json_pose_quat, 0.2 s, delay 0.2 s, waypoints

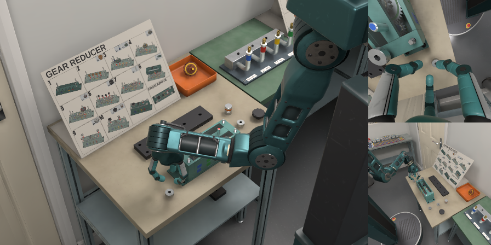R 345 208 69, 0 -1 -100, -71 70 0, 33, tips 0 -26 152, 21 12 152, -21 12 153. Base. Camera -499 666 1243, 61 -36 -71, -52 -85 -1
{"arm": {"position": [0.345, 0.208, 0.069], "rotation": [0.002, 0.387, -0.922, 0.002], "gripper": 0.033, "thumb": [0.000, -0.026, 0.152], "index": [0.021, 0.012, 0.152], "middle": [-0.021, 0.012, 0.153]}, "base": [0.000, 0.000, 0.000]}

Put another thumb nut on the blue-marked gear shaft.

{"arm": {"position": [0.329, 0.224, 0.039], "rotation": [-0.001, 0.486, -0.874, 0.002], "gripper": 0.035, "thumb": [0.000, -0.026, 0.153], "index": [0.022, 0.013, 0.153], "middle": [-0.022, 0.013, 0.153]}}
